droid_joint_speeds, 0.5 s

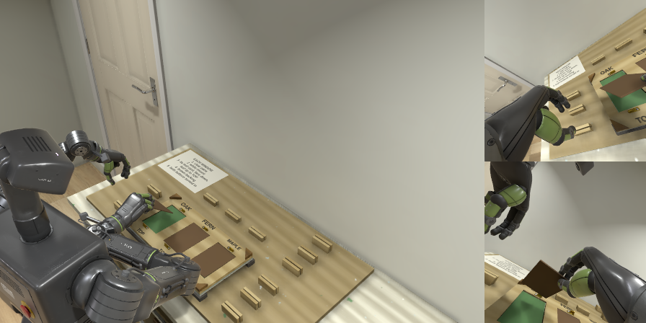R joints 51 -9 -94 97 -41 -104 89, 441 157 1021, 81 7 -58, 59 -8 80, 0, tips 15 39 124, 24 53 125, 6 52 126, -10 43 56, -22 42 51. L joints 31 56 -12 120 51 -92 30, 464 331 1039, 1 1 -100, -100 1 -1, 36, tips 15 -21 124, 24 -73 125, 6 -72 125, -10 -41 66, -21 -39 60. Torso joints 467. Base. Camera -269 -794 1977, 65 51 -57, 61 -80 -2

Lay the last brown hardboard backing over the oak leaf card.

[0.00, 0.03, 0.00, 0.04, -0.01, -0.01, 0.00, 1.00, 0.000, 0.000, 0.000, 0.000, 0.000, 0.000, 0.000, 0.000, 0.000, 0.000, 0.000, 0.000, 0.000, 0.000, 0.000, 0.02, -0.01, -0.02, 0.03, -0.01, -0.03, 0.03, 0.62, 0.000, 0.000, 0.000, 0.000, 0.000, 0.000, 0.000, 0.000, 0.000, 0.000, 0.000, 0.000, 0.000, 0.000, 0.000, 0.000, 0.021, 0.164, -0.356]
